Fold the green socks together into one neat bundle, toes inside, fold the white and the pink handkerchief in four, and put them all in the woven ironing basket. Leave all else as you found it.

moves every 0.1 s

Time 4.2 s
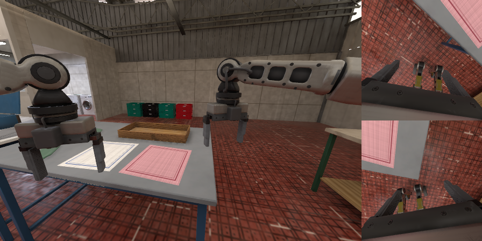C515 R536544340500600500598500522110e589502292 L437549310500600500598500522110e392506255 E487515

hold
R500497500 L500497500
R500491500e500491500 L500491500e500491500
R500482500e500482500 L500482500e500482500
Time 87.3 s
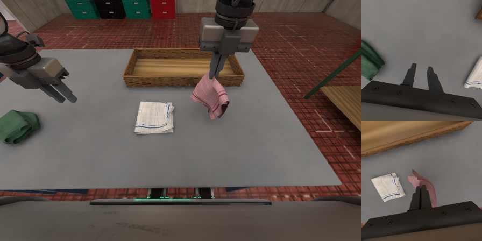C556 R523553327495600502600505502002e591501294 L409573318500600500600500501029e373521256 E500556

R484465533508494505500
R485470538508493505500e483491505
R486475543508493506500e483495506
R487480546509494506500e481499508
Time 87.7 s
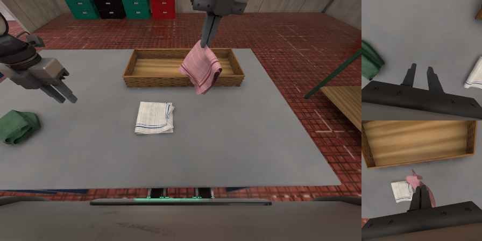C556 R517540343486598513598512513002e583498297 L409573318500600500600500501029e373521256 E500556

R489487549508495506500e479503509
R491492550506495506500
R493498550505496505500
R494502548506496505500
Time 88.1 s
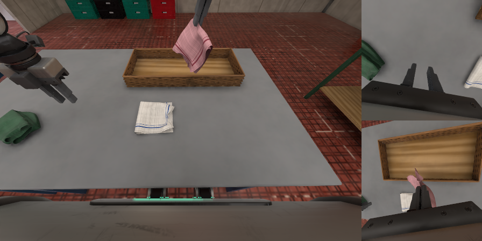C556 R513535365477595520596519521002e572500302 L409572318500600500600500501029e373521256 E500556

R495503541505497504500
R497503531504498503500
R498502517
R500501506
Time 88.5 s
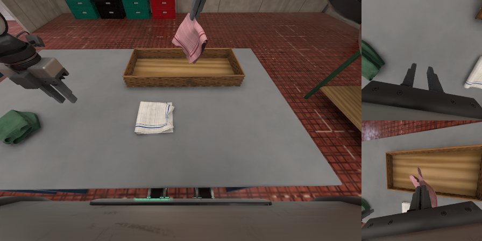C556 R511536378472593524594522526002e562503304 L409573318500600500600500501029e373521256 E500556

hold
R500501500
hold
hold
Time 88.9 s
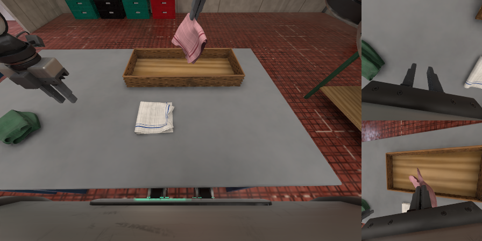C556 R511536378472593525594522526002e562503305 L409573318500600500600500501029e373521256 E500556

hold
hold
hold
hold
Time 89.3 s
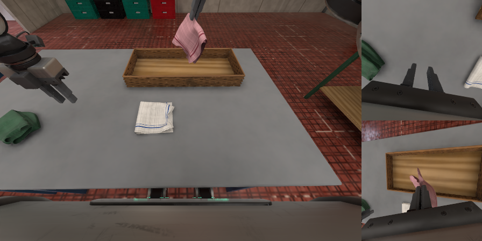C556 R511536378472593525594522525002e562503305 L409573318500600500600500501029e373521256 E500556

hold
hold
hold
hold
R499513502500499502500
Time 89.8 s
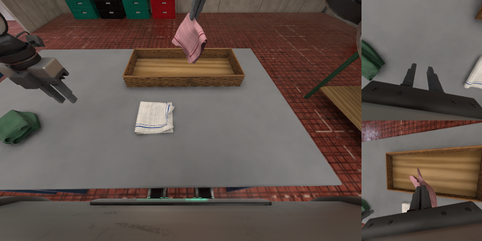C556 R511536378472593525594522526002e562503305 L409573318500600500600500501029e373521256 E500556

R498526504499499504500
R500536507499499505500
R503539509499499505500
R513537511500501505500
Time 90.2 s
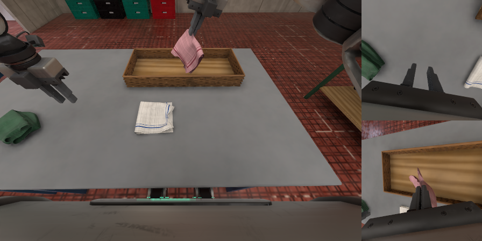C556 R511550381466591523592528527002e565512306 L409573318500600500600500501029e373521256 E500556

R522532512500503506500
R530527513500504506500
R534524513500504505500
R535525512501505503500
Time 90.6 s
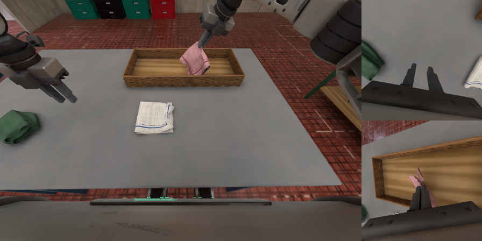C556 R523563386460588525591536522002e573520306 L409573318500600500600500501029e373521256 E500556

R534527511502506501500
R532529510502507500500
R531530509502507499500
R531530508502507499500
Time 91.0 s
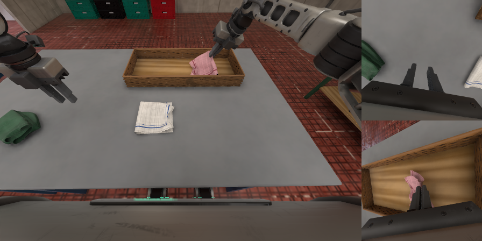C556 R538576391462587531592536514002e579527305 L409573318500600500600500501029e373521256 E500556

R529528507502507499500
R524524506502506499500
R518518505501504499500
R510509502
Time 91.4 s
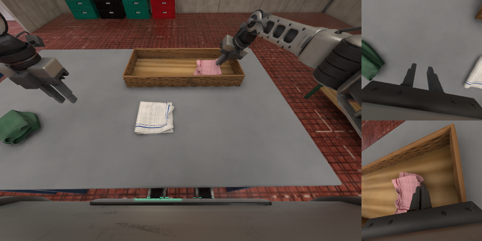C556 R549586394466587536594534506002e583532303 L409573318500600500600500501029e373521256 E500556

R502502500
R500500500
hold
R500499500500500500511 L501500500500500500503
